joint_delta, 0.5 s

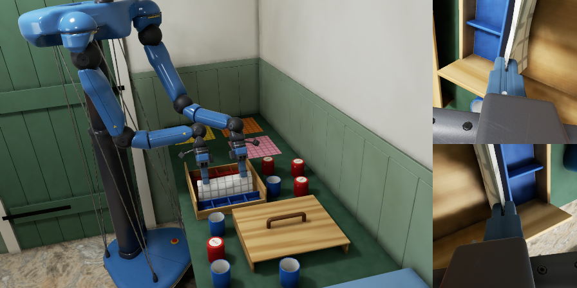R joints -32 7 88 -25 -92 -6, 474 -78 111, 25 -34 -91, 55 -72 42, 2. L joints -14 22 67 17 -69 -132, 610 26 111, 26 -34 -91, -55 72 -42, 2. Torso joints 819. Base. Camera 1163 -1266 955, -42 80 -44, 90 43 -8

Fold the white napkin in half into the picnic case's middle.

R439500456500514574503 L534446534513508459502 B500500500
